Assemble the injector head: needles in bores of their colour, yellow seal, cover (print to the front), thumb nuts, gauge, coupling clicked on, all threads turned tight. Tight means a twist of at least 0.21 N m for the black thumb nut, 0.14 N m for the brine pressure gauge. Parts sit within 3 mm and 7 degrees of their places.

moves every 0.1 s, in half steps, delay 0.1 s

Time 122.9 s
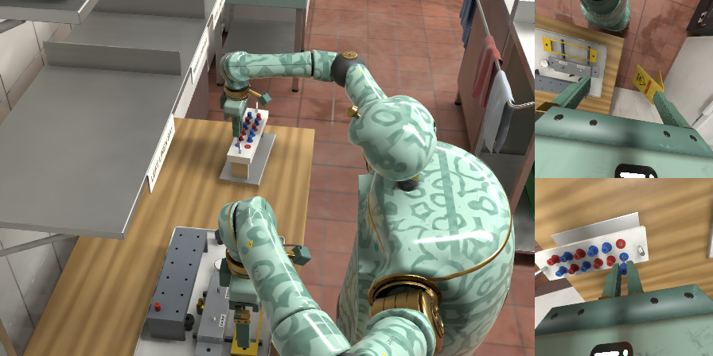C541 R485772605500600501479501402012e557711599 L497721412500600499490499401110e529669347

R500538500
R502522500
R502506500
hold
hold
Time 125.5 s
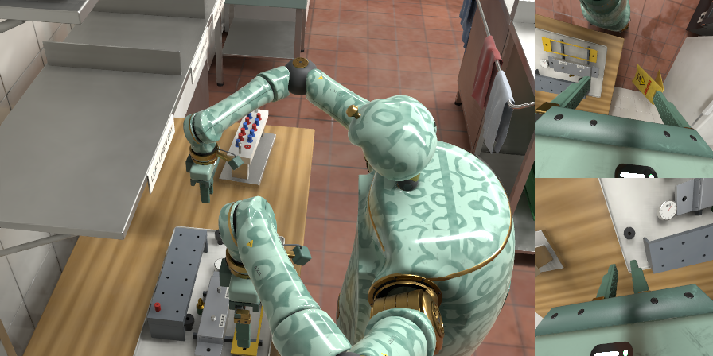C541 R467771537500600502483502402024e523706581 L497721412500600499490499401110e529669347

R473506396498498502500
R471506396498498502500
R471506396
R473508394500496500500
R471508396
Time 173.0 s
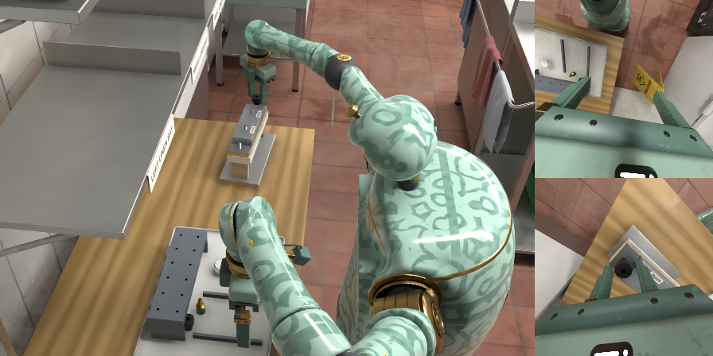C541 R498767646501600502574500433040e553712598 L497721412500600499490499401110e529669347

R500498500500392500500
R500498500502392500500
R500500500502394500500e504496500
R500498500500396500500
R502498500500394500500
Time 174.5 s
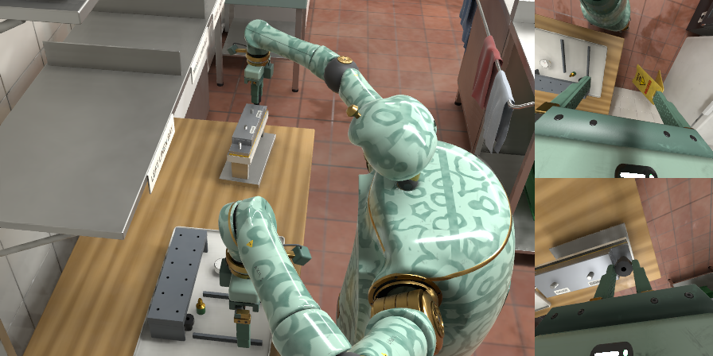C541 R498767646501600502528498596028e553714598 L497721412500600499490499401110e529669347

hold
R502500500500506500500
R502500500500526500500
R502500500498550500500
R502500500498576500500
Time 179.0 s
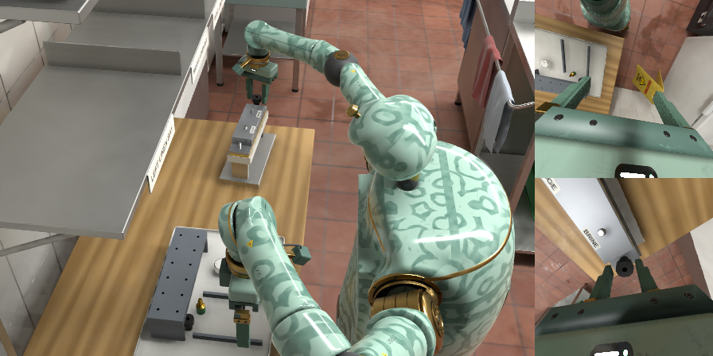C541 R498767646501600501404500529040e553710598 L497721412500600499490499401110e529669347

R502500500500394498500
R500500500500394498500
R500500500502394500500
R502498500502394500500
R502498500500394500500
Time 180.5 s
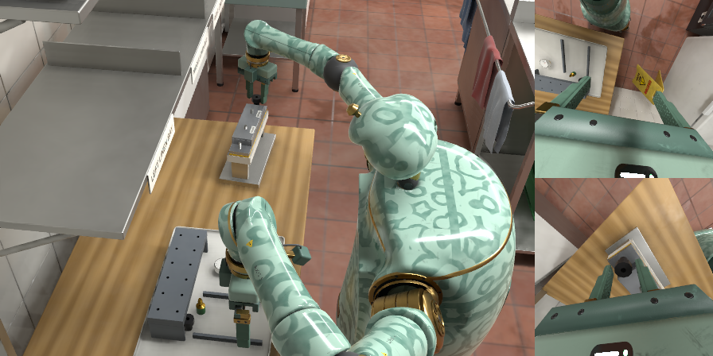C541 R499767646501600501592499461040e553713597 L497721412500600499490499401110e529668347

R500500500502394500500e502498502
R500500500502394500500
R500498500500394500500
R502498500500394498500
R500498500502394500500
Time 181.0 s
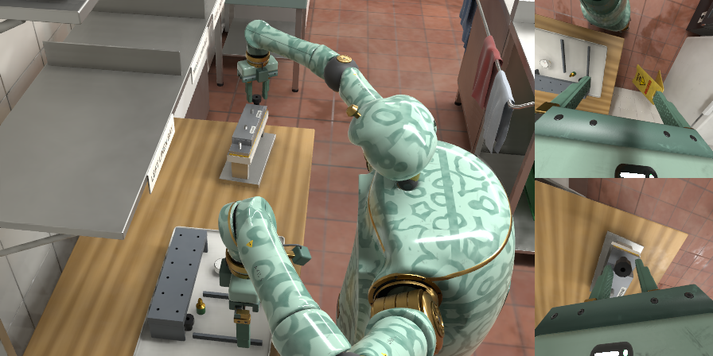C541 R498767646501600501587499549040e553713598 L497721412500600499490499401110e529669347

R500500500502398500500
R502500500500414500500
R500500500500436500500
R500498500500464500500
hold
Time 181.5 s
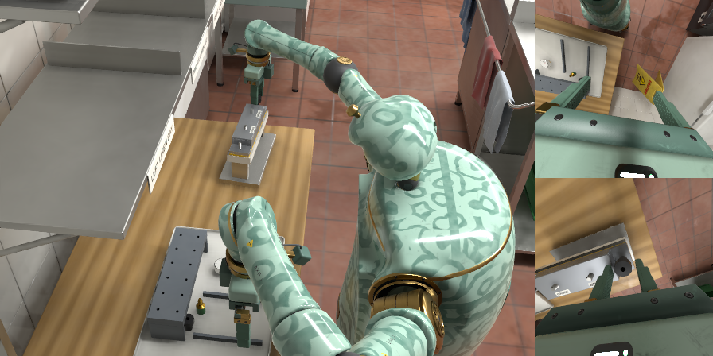C541 R498767646501600501526499596040e553715597 L497721412500600499490499401110e529669347

hold
R500500500500500500476
hold
hold
hold
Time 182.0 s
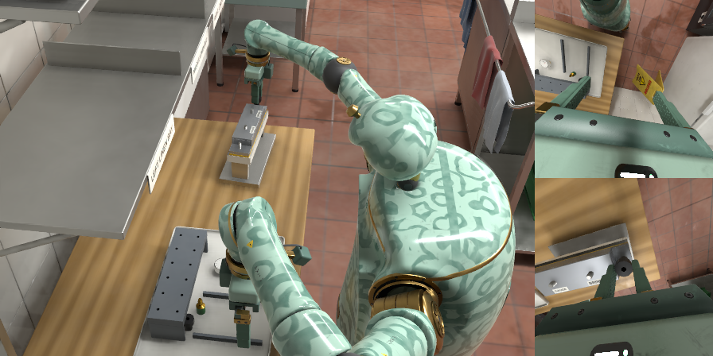C541 R498767645501600501526499597028e552715597 L497721412500600499490499401110e529669347

R502500500502506500500
R502500500502526500500
R502500500500550500500e500494502
R502500500500576500500
R502500502500596500500
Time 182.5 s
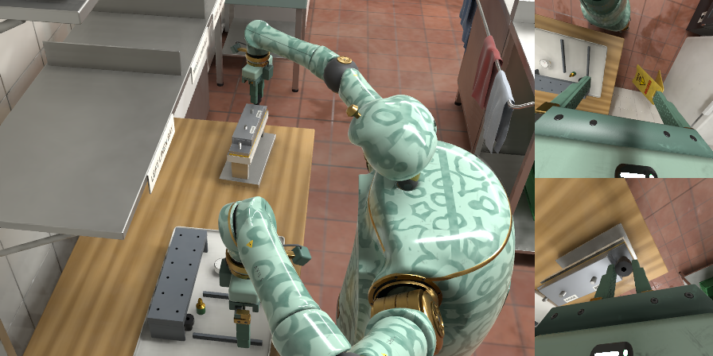C541 R498767645501600501551499586028e553714598 L497721412500600499490499401110e529669347

R502500502498604500500
R502500502498608500500
R502500502498608502500
R502500502500606502500e504490502
R504500502500606502500
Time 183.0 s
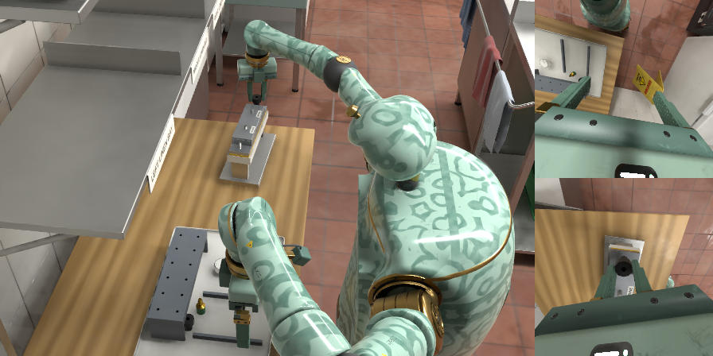C541 R498767645501600501600499495028e553713597 L497721412500600499490499401110e529669347

R504500502498608502500
R504500502498608502500
R504500502500606500500
R504500502500606500500
R504500500500606500500
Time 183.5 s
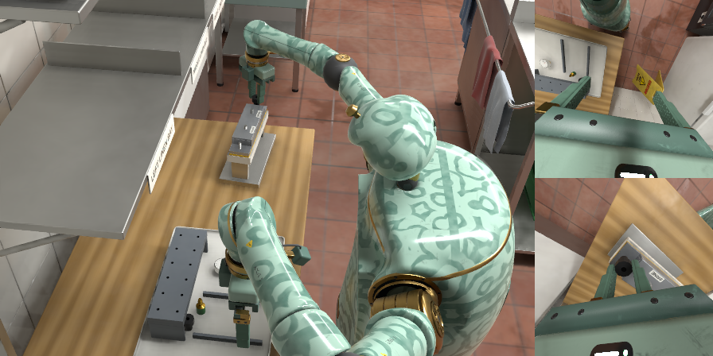C541 R498767646501600501549501413028e553712597 L497721412500600499490499401110e529669347

R504500500500606500500
R506500500498608500500
R506500500498608500500e500490500
R506500500498606500500
R504500500500606500500
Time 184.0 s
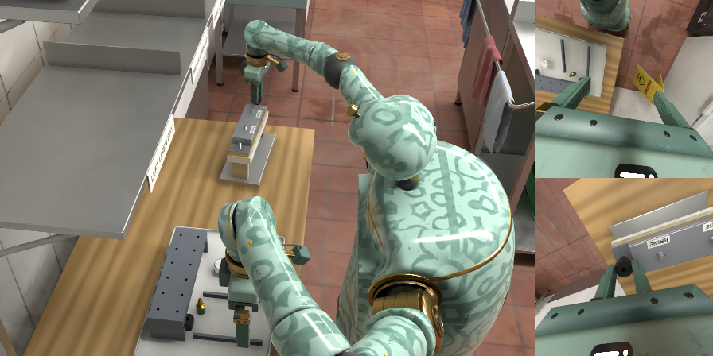C541 R498767646501600501452501412027e553711597 L497721412500600499490499401110e529669347

R502500500500606500500
R502500500498606500500
R504502500498606500500
R504502500498608500500
R504502500498608502500
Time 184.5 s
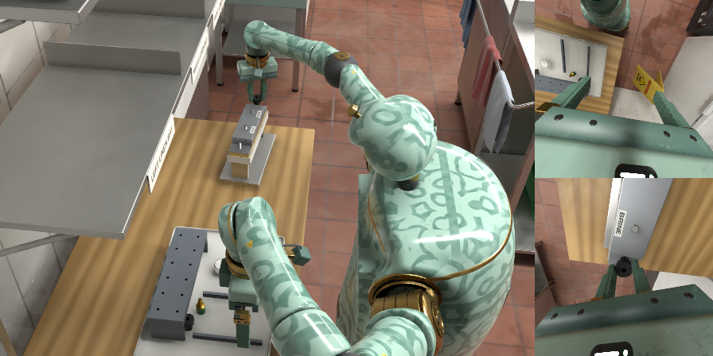C541 R498767645501600501400501494027e553711597 L497721412500600499490499401110e529669347

R504502500498606502500
R504502500498606502500e502490502
R504502500498606500500
R504502500498604500500
R504502500500588500500
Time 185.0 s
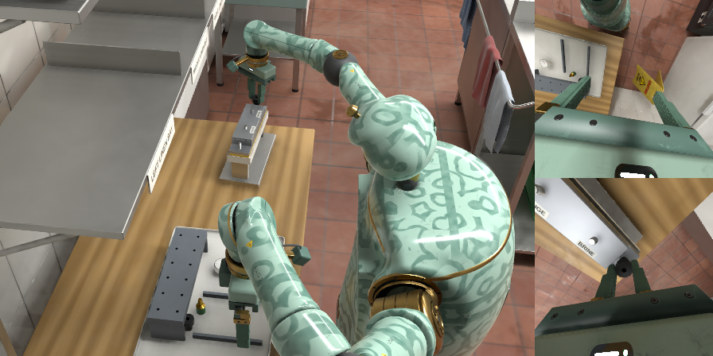C541 R498767646501600501441500581027e552709597 L497721412500600499490499401110e529669347

R506502500500564500500
R506502500500536500500
R506502500500512500513
hold
hold
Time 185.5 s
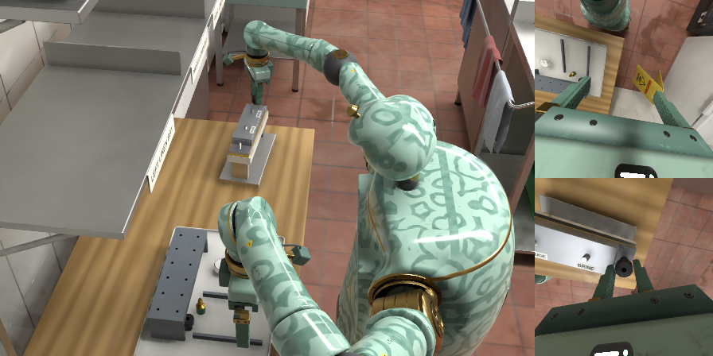C541 R498768646501600502469499595040e552709597 L497721412500600499490499401110e529669347

hold
R498498500500496500500
R498498500500476500500
R500498498500450500500
R502498500500422500500
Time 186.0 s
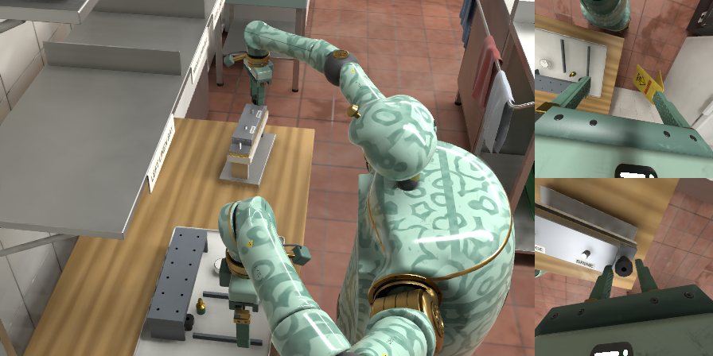C541 R498768646501600501457499590040e553709597 L497721412500600499490499401110e529669347

R502500500500402500500
R500500500500396500500
R500498500502394500500
R500498500502394500500e502498500
R502498500500394500500
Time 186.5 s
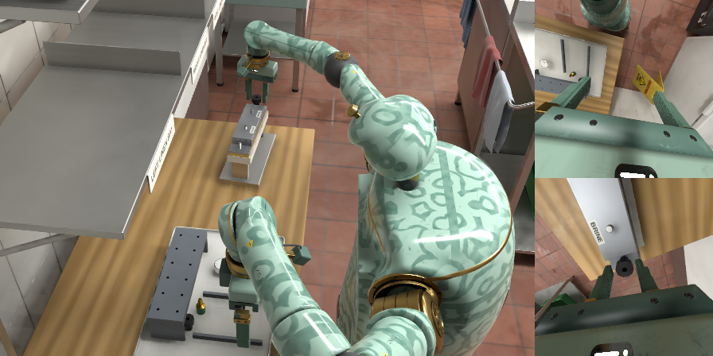C541 R498768646501600501400501509040e553710598 L497721412500600499490499401110e529669347

R500498498500394500500
R500500500502394500500
R500500500502394500500
R502500500502392498500
R502498500502392498500
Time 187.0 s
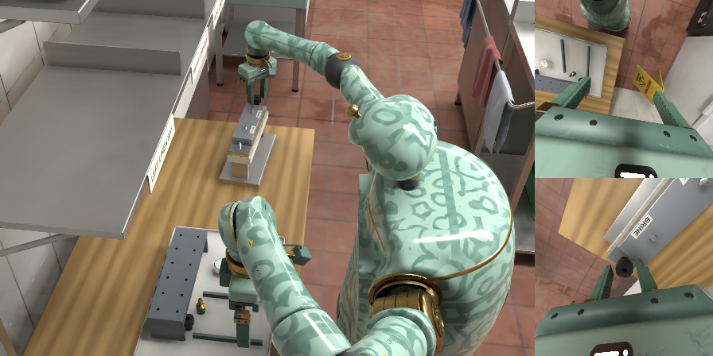C541 R498768646501600501440502420040e553712598 L497721412500600499490499401110e529669347

R500498500500394500500
R500500500500394500500e500498498
R502500500502394500500
R500498500502394500500
R500500500502394498500
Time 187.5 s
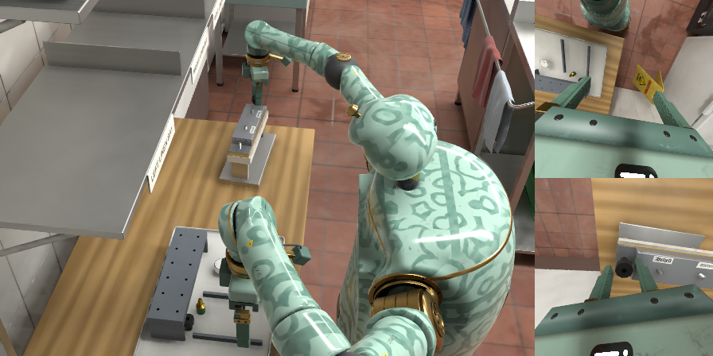C541 R498768646501600501535501406040e553712598 L497721412500600499490499401110e529669347

R500498500502394498500
R502498498500394500500
R502498500500394500500
R502500500502394500500
R500500500502394500500e500496502
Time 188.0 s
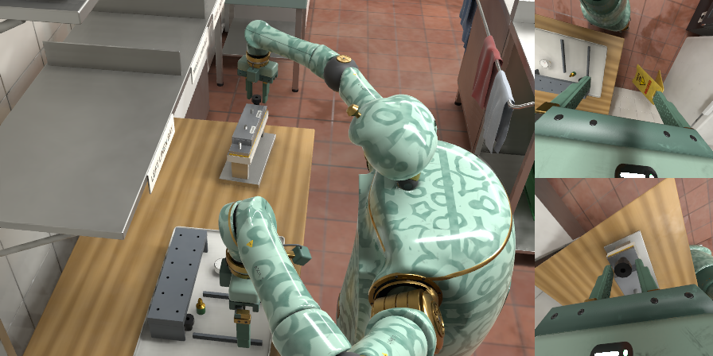C541 R498768646501600501598499480040e553714598 L497721412500600499490499401110e529669347

R500500500502394500500
R500498500502394500500
R502498500500394498500
R500498500500394500500
R500500500502396500500
